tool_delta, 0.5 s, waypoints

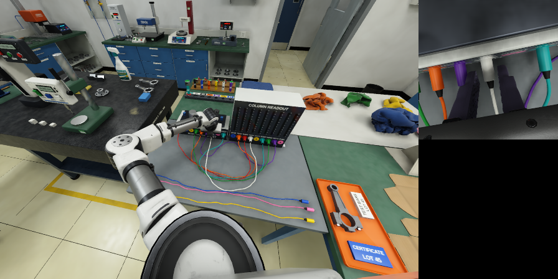R 16 609 596, 6 91 40, 99 1 -17, 24. Base. Camera 677, 0 74 67, 100 0 0

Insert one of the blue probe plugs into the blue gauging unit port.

R448448429515500467500
